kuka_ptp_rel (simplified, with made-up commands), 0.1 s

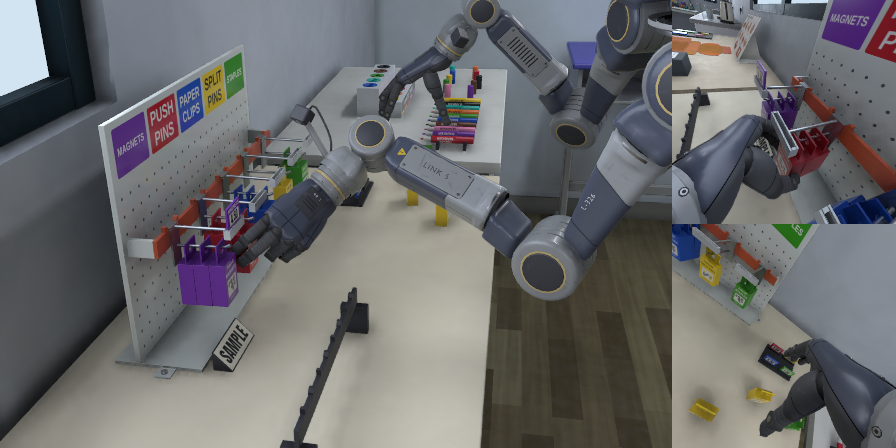R joints 66 46 -50 114 42 -98 10, 462 -324 982, 0 0 -100, 100 0 0, 96, tips 15 -12 123, 21 106 124, 4 106 125, -13 107 122, -28 104 102. L joints -28 34 8 76 -53 -78 117, 645 143 915, 72 -7 -69, -9 -100 0, 40, tips 16 -17 124, 24 -73 125, 6 -72 125, -10 -42 58, -21 -41 52. Torso joints 569. Base. Camera 283 1089 1388, 22 -89 -40, -97 -22 -3

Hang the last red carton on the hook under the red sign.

L: GRIP(37.6)
L: SET_thumb({thumb_x 0.0, thumb_y 3.1, thumb_z 0.0})
L: SET_index({index_x 0.0, index_y -2.1, index_z 0.1})
L: SET_middle({middle_x 0.0, middle_y -1.6, middle_z 0.1})
